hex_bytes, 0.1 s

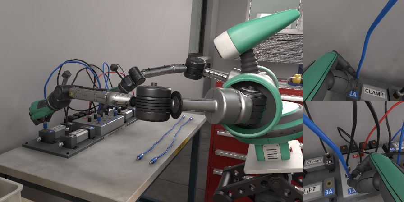R -207 305 1133, -41 81 -42, -59 11 80, 0, tips 16 39 125, 16 53 126, 6 45 62, -11 43 56, -22 41 51. L -397 309 1002, -11 76 64, 99 4 12, 0, tips 16 -38 125, 16 -56 126, 7 -44 70, -10 -41 62, -21 -40 56. Base. Camera 413, 1 21 98, 100 -5 0

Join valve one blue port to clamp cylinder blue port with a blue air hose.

7FB7FC80B7927FD7B0FFF7F47DE8187F281A81A8008008008008008008008008007FE7FE805800800800FFA800800800800800800800800800800800800800800800800800800
